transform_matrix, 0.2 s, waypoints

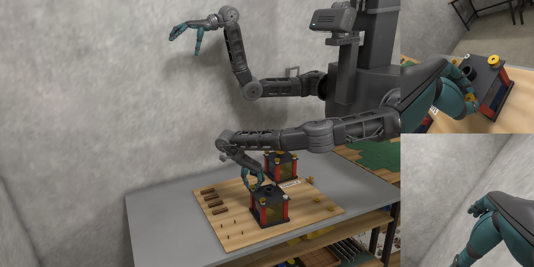R 666 -286 709, 59 -6 -81, 80 -7 59, 96, tips 15 -12 123, 21 106 124, 4 106 125, -13 107 122. L 516 -22 144, 1 -1 -100, 82 -58 1, 13, tips 22 -33 124, 25 -63 125, 5 -60 124, -10 -41 58. Base. Camera 970 881 830, -25 -88 -39, -94 31 -10
right matrix: 0.086 0.802 0.591 0.666 0.996 -0.065 -0.056 -0.286 -0.006 0.593 -0.805 0.709; gripper: 0.096; thumb: 0.015 -0.012 0.123; index: 0.021 0.106 0.124; middle: 0.004 0.106 0.125; ring: -0.013 0.107 0.122
left matrix: 0.576 0.817 0.005 0.516 0.817 -0.576 -0.010 -0.022 -0.006 0.010 -1.000 0.144; gripper: 0.013; thumb: 0.022 -0.033 0.124; index: 0.025 -0.063 0.125; middle: 0.005 -0.060 0.124; ring: -0.010 -0.041 0.058
base: 0.000 0.000 0.000

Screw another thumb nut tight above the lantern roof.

right matrix: 0.086 0.808 0.582 0.666 0.996 -0.060 -0.064 -0.286 -0.017 0.586 -0.810 0.710
left matrix: 0.569 0.822 0.008 0.516 0.822 -0.569 -0.015 -0.021 -0.008 0.015 -1.000 0.144; gripper: 0.000; thumb: 0.018 -0.045 0.119; index: 0.023 -0.055 0.123; middle: 0.005 -0.056 0.122; ring: -0.010 -0.042 0.057
